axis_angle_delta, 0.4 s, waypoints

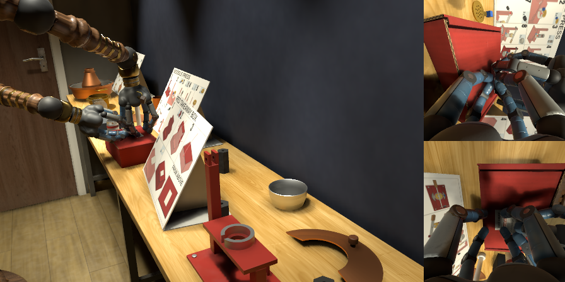R 807 -10 95, 8 0 -100, -73 69 -6, 47, tips 0 -33 179, 33 -1 179, 0 33 179, -33 0 179. L 745 -9 103, 88 3 -47, 32 71 63, 12, tips 0 17 179, 16 0 178, 1 -15 177, -16 1 178. Base. Camera 426 -1495 566, 39 86 -34, 90 -44 -6

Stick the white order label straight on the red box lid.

right position: -0.1 0.0 -0.6; rotation: -0.04 -0.99 -0.16 0.3; gripper: 5.1; thumb: 0.0 0.0 0.0; index: 0.4 0.3 0.2; middle: 0.2 0.4 0.2; ring: 0.0 0.0 0.0
left position: 0.1 -0.1 0.1; gripper: 1.6; thumb: 0.0 0.0 0.0; index: 0.0 0.0 0.0; middle: -0.1 -0.4 0.1; ring: 0.1 0.0 0.0
base: 0.0 0.0 0.0
